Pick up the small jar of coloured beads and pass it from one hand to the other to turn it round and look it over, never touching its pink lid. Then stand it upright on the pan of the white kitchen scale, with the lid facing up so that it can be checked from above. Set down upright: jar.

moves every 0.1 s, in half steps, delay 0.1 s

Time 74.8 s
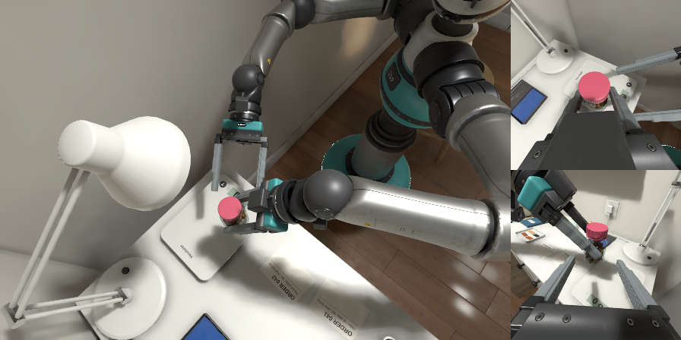C564 R481637305488534407401500513080e518621422 L477637294430571510514500599050e585595274

R499504490
R499510474
R499518456499502498500
R495522446
R495522449
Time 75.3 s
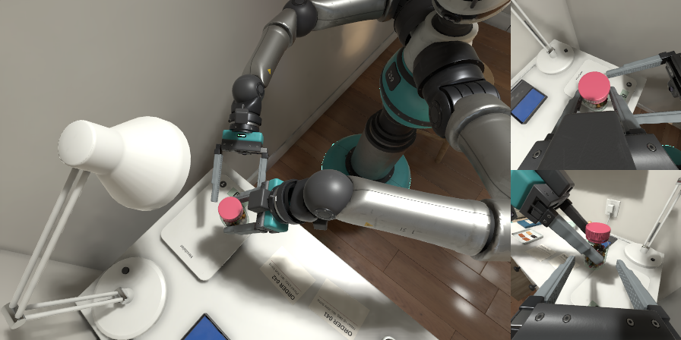C564 R480640296487534407401500514080e519624412 L477637294430571510514500599050e585595274

R496518459500500500467
R496512474
R497506484
R499502493
R500500497
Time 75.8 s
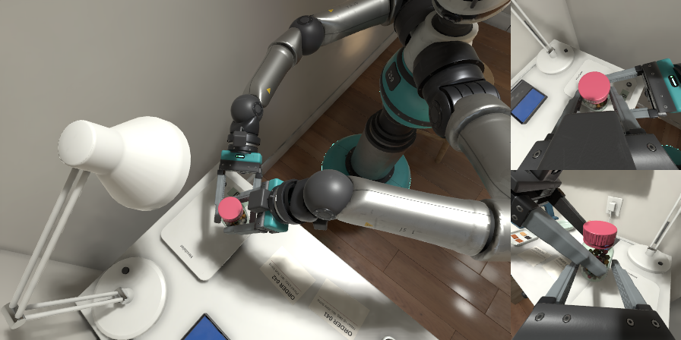C564 R480643289487534407401501514051e522627404 L477637294430571510514500599050e585595274

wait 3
R500500500500500500495
hold
hold
L500500500500500500530
hold
hold
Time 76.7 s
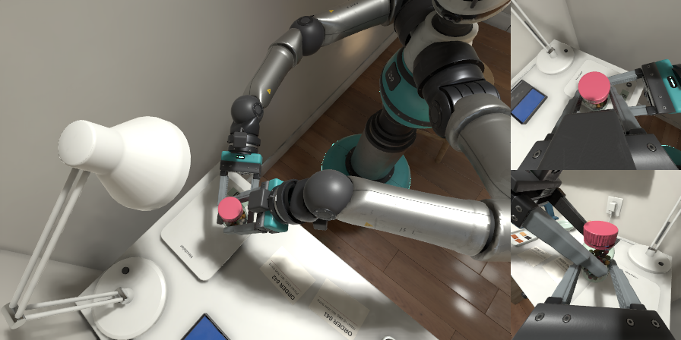C564 R480643289487534407401500514050e522627403 L477637294430571510514500599059e585595274

R500498500
hold
hold
L504496499
L514486498
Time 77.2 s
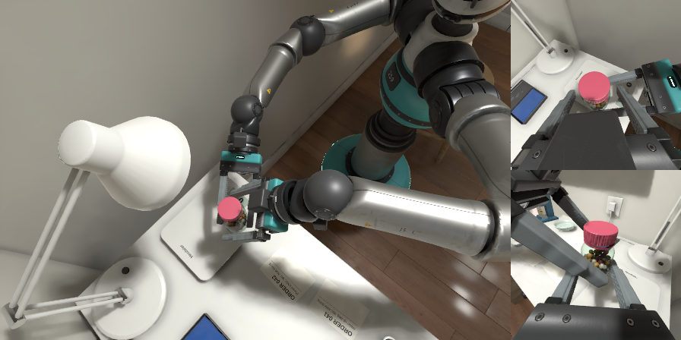C564 R480643289487534407401501514050e522627403 L477637294430571510514500599080e585595273

R493500504500502500500 L532470494
R478502508500506500500 L549452487
R461514516501512502500 L559442473
R442534524501518502500 L559442452
R437552525500520500500 L549452431
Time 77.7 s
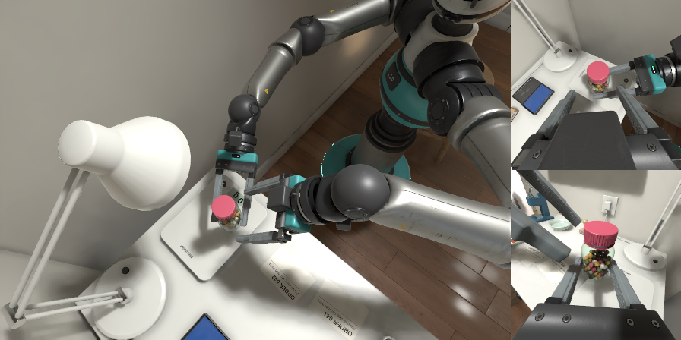C564 R474645292481534408402500520050e522628403 L488626289429570510514500599080e595603270

R447560522500520500500 L537466415e518532493
R465558514500518500500 L526480411
R478550508500516500500 L517488416
R488538505500510500500 L508496435
R496524501500506500500 L503498458
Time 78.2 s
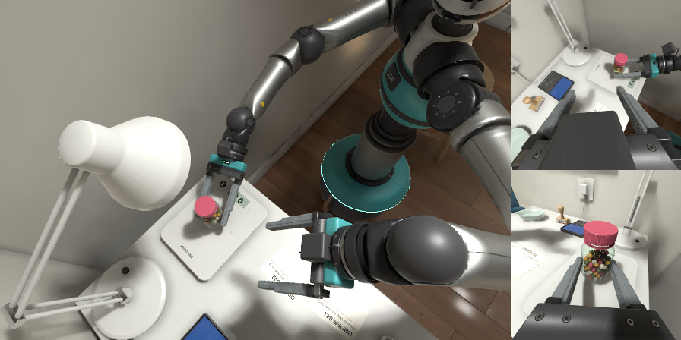C564 R463660296467534412407500536050e523634403 L496619267430570510514499599080e597609269

R498512501 L502500477
hold
hold
L500498500
hold
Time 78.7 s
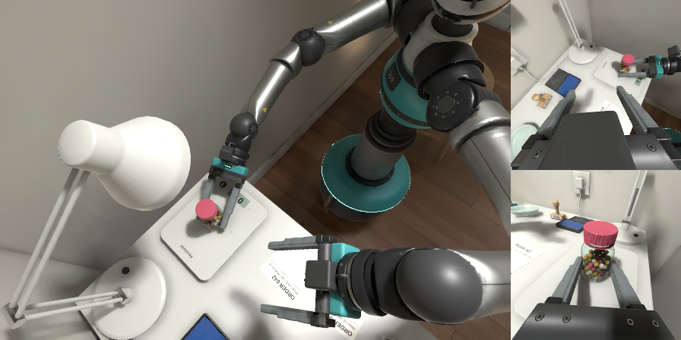C564 R462662296465534413407500537050e523635403 L496619263430571510514500599080e596609269

hold
R500502500
R500504500
R500506500
R500506500
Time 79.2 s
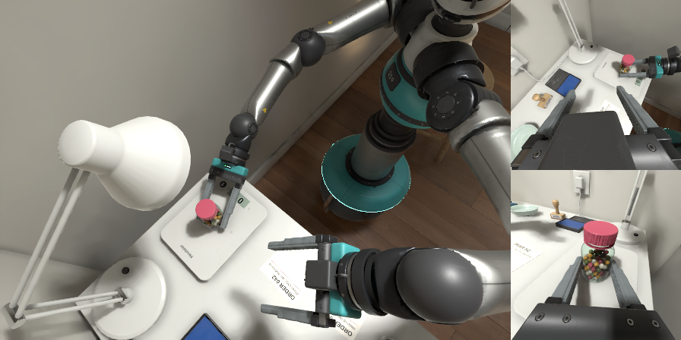C564 R462663296465534413407500537050e524635403 L496619263430571510514500599080e596609269

R502506499
R502506499
R500508500
R500500500500500500500
hold
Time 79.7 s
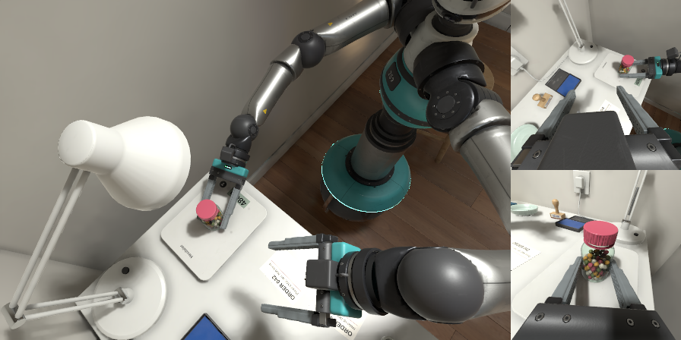C564 R462664296465534413407500537050e524636403 L496619263430571510514500599080e596609269

hold
hold
hold
hold
R500500500500500500530
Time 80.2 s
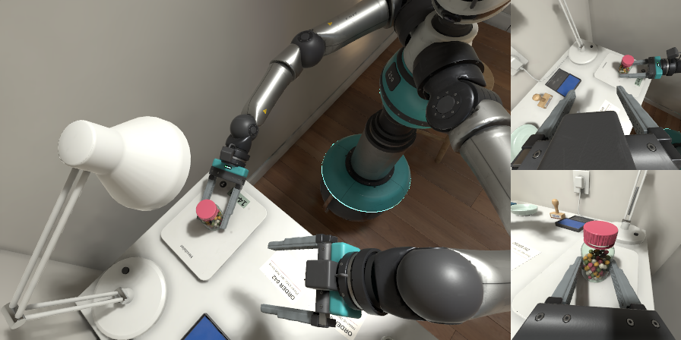C564 R462664296465534413407500537050e524636403 L496619263430571510514500599080e596609269

hold
hold
hold
hold
hold
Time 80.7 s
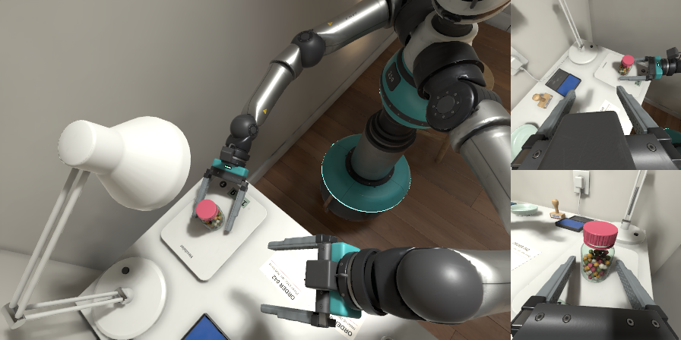C564 R462664296465534413407500537080e524636403 L496619263430571510514500599080e596609269

hold
R502496506
R507492515
R513482534
R522472550
